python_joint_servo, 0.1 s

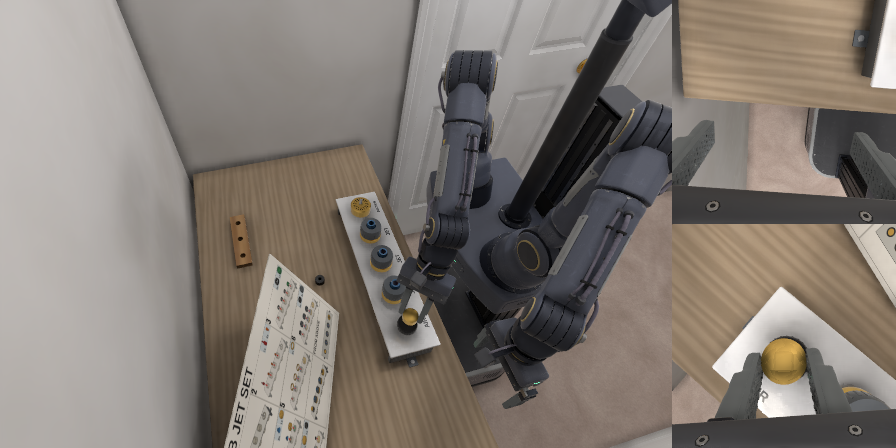R joints -57 51 -2 93 -28 31 32, 376 225 958, 30 29 -91, 71 -71 0, 35. L joints 95 -15 52 120 1 52 -44, 282 402 1008, 9 0 -100, 0 -100 0, 110. Torso joints 516. Base. Camera 648 570 1812, -16 -59 -79, -97 25 0
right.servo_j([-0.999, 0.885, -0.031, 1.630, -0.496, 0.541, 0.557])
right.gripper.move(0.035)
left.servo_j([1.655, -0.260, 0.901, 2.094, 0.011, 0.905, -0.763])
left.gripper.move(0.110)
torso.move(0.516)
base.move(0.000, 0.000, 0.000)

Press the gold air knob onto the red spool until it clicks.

right.servo_j([-0.994, 0.891, -0.036, 1.641, -0.500, 0.515, 0.561])
right.gripper.move(0.025)
